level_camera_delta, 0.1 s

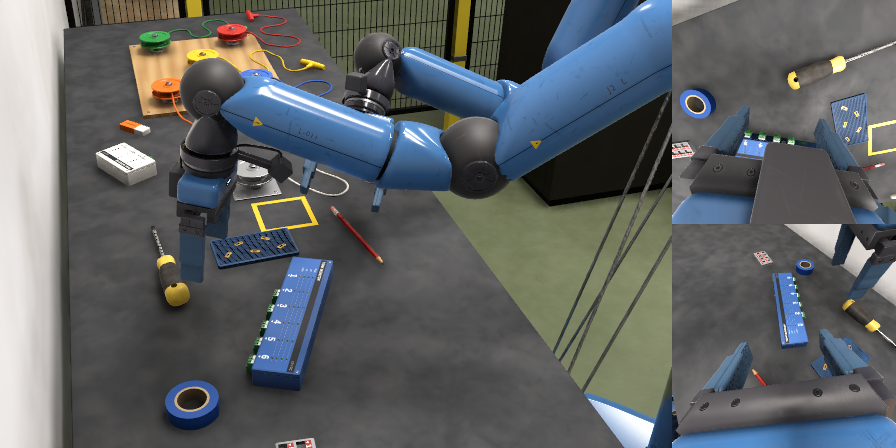R 8 598 1007, -25 61 -75, -97 -18 18, 94. L -169 610 881, -12 99 -1, 17 3 98, 94. Base. Camera 1565, 0 54 84, 100 0 0

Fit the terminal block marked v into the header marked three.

done
